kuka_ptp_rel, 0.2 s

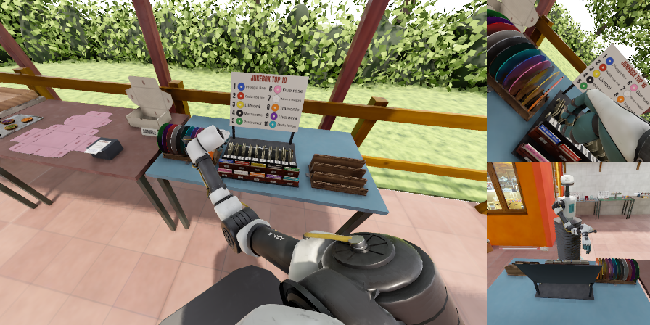R joints 39 -6 77 -35 -72 30, 648 -271 180, 17 -19 -97, 83 -51 24, 9, tips 15 35 125, 24 58 125, 6 58 125, -10 40 66, -22 39 59. Torso joints 355. Base. Head -32 43. Camera 78 -46 680, 60 -38 -70, -52 -85 2

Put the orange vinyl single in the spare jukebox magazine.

PTP_REL {A1 3.29, A2 0.69, A3 -0.06, A4 4.03, A5 -0.28, A6 -8.16}
GRIP(8.4)
